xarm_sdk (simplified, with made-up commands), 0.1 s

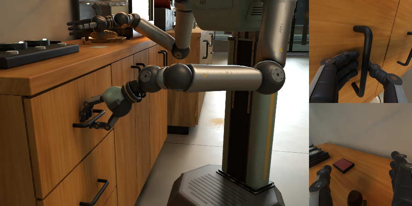R 493 -513 977, 99 -4 -13, -5 -100 -7, 126, tips 0 -75 145, 23 74 147, 0 74 147, -23 74 147. L 660 51 725, 58 -59 -56, -40 39 -83, 11, tips 0 17 144, 23 -12 144, 0 -11 144, -23 -11 144. Camera 962 888 1019, -52 -81 -27, -84 54 -1
right.set_servo_cartesian([493.4, -513.3, 977.4, -152.3, -81.3, -30.3])
right.set_gripper_position(850)
right.move_thumb(0.0, -75.3, 145.1)
right.move_index(23.0, 73.6, 146.7)
right.move_middle(0.0, 73.6, 146.7)
right.move_ring(-23.0, 73.6, 146.7)
left.set_servo_cartesian([659.5, 50.8, 725.4, -124.1, -0.3, -135.0])
left.set_gripper_position(74)
left.move_thumb(0.0, 17.4, 144.1)
left.move_index(23.0, -11.5, 144.1)
left.move_middle(0.0, -11.4, 144.2)
left.move_ring(-23.0, -11.4, 144.1)

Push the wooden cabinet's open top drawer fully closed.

right.set_servo_cartesian([494.1, -513.3, 977.1, -152.2, -81.4, -30.4])
left.set_servo_cartesian([659.9, 49.0, 728.5, -123.8, -0.2, -135.2])
left.set_gripper_position(279)
left.move_thumb(0.0, 27.8, 145.1)
left.move_index(23.0, -30.3, 146.5)
left.move_middle(0.0, -32.1, 146.7)
left.move_ring(-23.0, -30.2, 146.6)
